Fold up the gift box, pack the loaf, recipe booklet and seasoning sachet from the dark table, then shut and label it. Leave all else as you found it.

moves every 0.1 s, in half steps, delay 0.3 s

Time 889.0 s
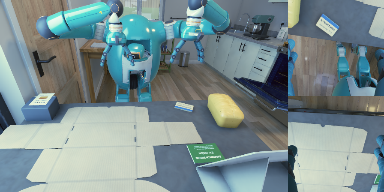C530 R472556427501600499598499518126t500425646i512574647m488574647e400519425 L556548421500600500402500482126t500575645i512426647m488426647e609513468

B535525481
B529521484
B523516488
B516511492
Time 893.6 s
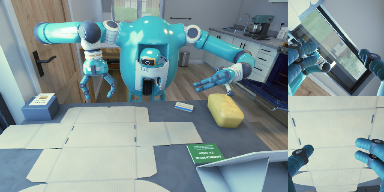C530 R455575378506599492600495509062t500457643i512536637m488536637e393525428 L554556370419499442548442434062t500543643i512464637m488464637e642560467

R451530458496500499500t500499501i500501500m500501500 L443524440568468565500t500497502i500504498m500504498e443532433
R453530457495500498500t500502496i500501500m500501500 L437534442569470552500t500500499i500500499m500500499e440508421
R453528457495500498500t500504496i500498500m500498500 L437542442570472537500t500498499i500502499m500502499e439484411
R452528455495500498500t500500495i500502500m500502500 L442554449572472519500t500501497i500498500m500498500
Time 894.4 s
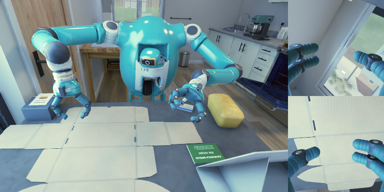C530 R434588359509599487599492509052t500465635i512534635m488534635e390531431 L533573345459529413584548476054t500536635i512465635m488465635e618565437

R453530457495500498500 L484560491562494465500
R451530458495500498500 L482558502560502466500
R452528455495500498500 L474556516560508470500
R452528455496500499500 L466552529562516476500
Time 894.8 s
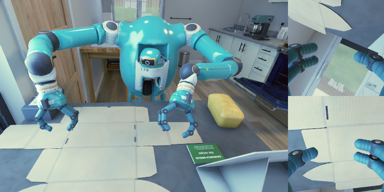C530 R424594349510598484599491509055t500463634i512536635m488536635e392535429 L529588341479572434594533506056t500537634i512464636m488464636e603551422

R456526460496500499500 L460546537557520482500
R472516476 L473528526535514490500
hold
L503498501
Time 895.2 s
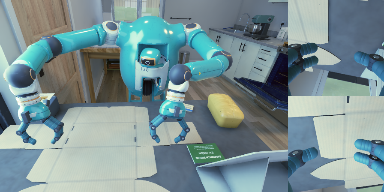C530 R414601340512597481599489509055t500463634i512536635m488536635e396539425 L522600347490596473599512506056t500537634i512464636m488464636e582545414

R503500501
hold
hold
hold
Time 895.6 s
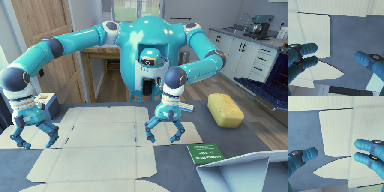C530 R413601339512597481599490509055t500463634i512536635m488536635e397540424 L521601349491597478599510504056t500537634i512464636m488464636e580545414

R499500498 L500500500
hold
hold
hold
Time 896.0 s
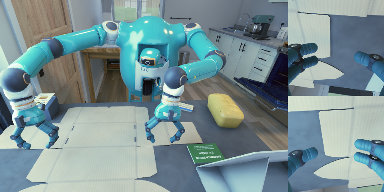C530 R412601339512597481599490509055t500463634i512536635m488536635e397540424 L521601349491597478599510504056t500537634i512464636m488464636e580545414

hold
Re499512503
Re501520504
hold
hold
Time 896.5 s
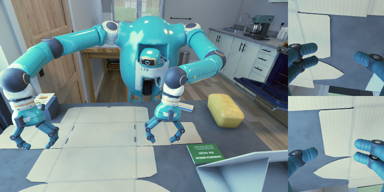C530 R413601339512597480599490509055t500463634i512536635m488536635e397541424 L521601349491597478599510504056t500537634i512464636m488464636e580545414

hold
hold
hold
R500526500 L502528499
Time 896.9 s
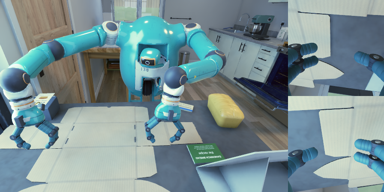C530 R413601339512597481599490509055t500463634i512536635m488536635e397542424 L521601349491597478599510504056t500537634i512464636m488464636e580545414

R503554501498502501500 L504556499502498499500
R504568501 L504568499
R502560499 L501558497
R500538500 L500536500
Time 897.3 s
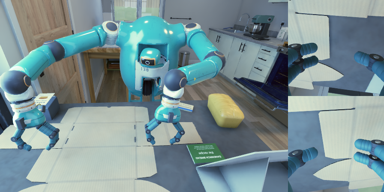C530 R413607339512597480599490509055t500463634i512536635m488536635e398545425 L522608349491597479599510505056t500537634i512464636m488464636e579548414

L500514500
hold
hold
hold
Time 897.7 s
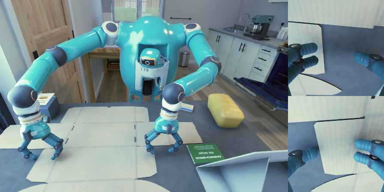C530 R413616339511597480599490509055t500463634i512536635m488536635e399549424 L522616348491597479599510505056t500537634i512464636m488464636e577552415

hold
hold
R500498500
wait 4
R500502500 L500502500
R502504499 L500506500
R502506499
R499506498 L499506498
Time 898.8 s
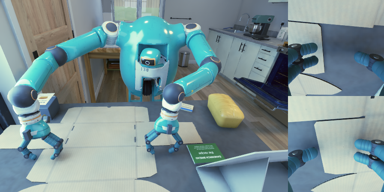C530 R413616339511597480599490509055t500463634i512536635m488536635e399549425 L522616348491597479599510505056t500537634i512464636m488464636e577552415

R499506498
R506506500 L497506499
R515506501 L499506498
R526504501 L499506498
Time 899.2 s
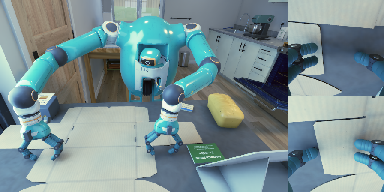C530 R413616339511597480599490508055t500464634i512536635m488536635e399550424 L522617348491597479599510505056t500537634i512464636m488464636e577553416

R536504504 L499504498
R541504507 L496506499
R541504507 L491504499t500500501
R541504507 L487504498501500502500
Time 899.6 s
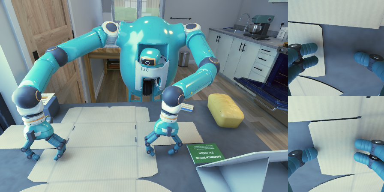C530 R418616339511597479599491508056t500463634i512536635m488536635e400550424 L522618348492597479599510505056t500537634i512464636m488464636e576553416

R541504507 L487504498
R534504507501500497500 L487504498
R525504504t500501500 L485504501
R517504500t500502500 L485502501
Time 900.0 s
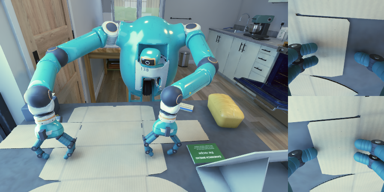C530 R426616340511597479599491508056t500462634i512536635m488536635e400551424 L520618348492597479599510505056t500537634i512464636m488464636e574553415

R518506502 L483504500
R517506500t500506499 L483504500t500497501
Rt500508499 Lt500494501
Rt500510499 Lt500492500
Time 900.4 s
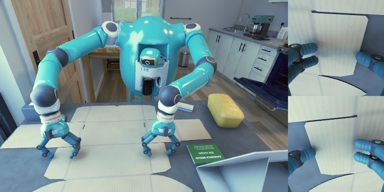C530 R429616341510597479599491508060t500458635i512536635m488536635e400551424 L518618347492597479599509506060t500541635i512464636m488464636e572552415

Rt500511498 Lt500491500
Rt500512498 Lt500490499
R515502499501496496500t500512498 L489502504t500489499
R520494497502492493500t500513498 L487494507500500506500t500488499
R524486496502492493500t500514498 L484488508501498508500t500487498
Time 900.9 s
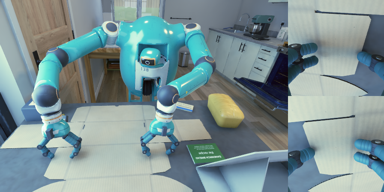C530 R429616341510597479599492508060t500459635i512536635m488536635e401551424 L518617347493597479599508506061t500542636i512464636m488464636e571552415

R525482498t500515497 L483482506t500486497
R523480500t500517496 L479478505t500484496
R524482502t500518496 L476478504t500483496
R526480501t500520495 L472478504t500481495
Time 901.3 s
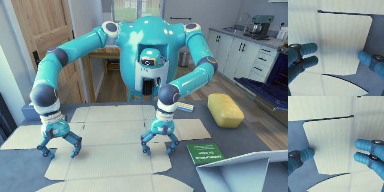C530 R430614340512597481599490511061t500457636i512536635m488536635e401550423 L518615348492597479599510508063t500544637i512464636m488464636e573552415

R532476501t500521494 L467474503499502504500t500480494
R539472501t500522494 L460468501t500478493
R547472502t500523493 L452466502t500477492
R552480503 L446472502t500476493
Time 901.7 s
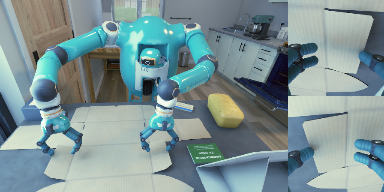C530 R432608341512597480599490511061t500457636i512536635m488536635e401548423 L517610348492597479599510508064t500545637i512464636m488464636e572549414

R556488503t500522493 L439482502
R539488503504494482500t500516496 L457486505502504518500
R493474498506492462500t500505500 L501474502499508539500t500492499
R454474495503494461500t500498503 L550468497495506540500t500508504
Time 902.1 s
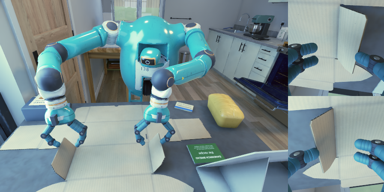C530 R440600341512597480599490512043t500476629i512536635m488536635e402545421 L509602347492597478599510507047t500528630i512464636m488464636e565544414

R432512494501496478500t500487506 L574508506495504523500t500514505
R433556496500498494500t500484506 L570556507t500514504
R449576495499500498500t500486504 L549576502501500502500e540536518
R480568497 L517568500e508526510
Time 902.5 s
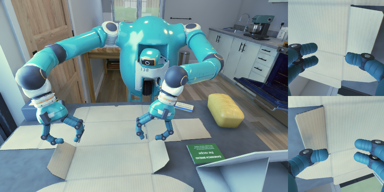C530 R433599341533593484594469516041t500477630i512536635m488536635e399547423 L515600348470593477595531502047t500528633i512464636m488464636e583551416

R518546502 L485546499
R542514504 L459514498
R555488506 L444488497
R557472505e501486496 L441470495
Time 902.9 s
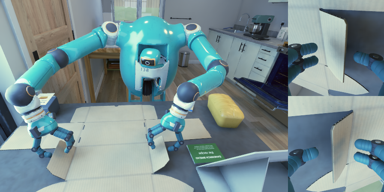C530 R429612340534592484593468516055t500463635i512536635m488536635e401553424 L519613349469592478595532502055t500536634i512464636m488464636e586557418

R554468504 L444468497
R554474504 L446474498
R555488506 L446488498
R551498505t500502499 L450498496
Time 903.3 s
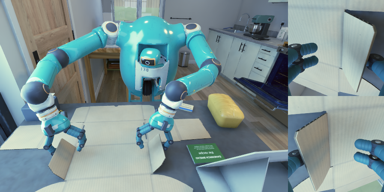C530 R440607341534593483594469516056t500462635i512536635m488536635e401551423 L508608347469592477595532502056t500538634i512464636m488464636e576553416

R546510505t500503499 L454508497
R539520503t500505498 L461520497t500497500
R531528504 L468528499
R522530503 L476528498t500496499
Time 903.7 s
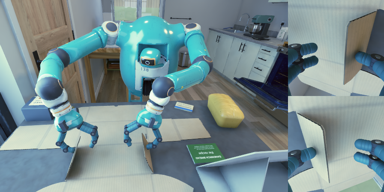C530 R451606342534593483594469516058t500461635i512536635m488536635e404551421 L497607347469593478595532502058t500539634i512464636m488464636e565551415

R513528502t500502500 L485528499
R509524501t500501501 L491524499
R504518501 L497518499
L499510498t500501501
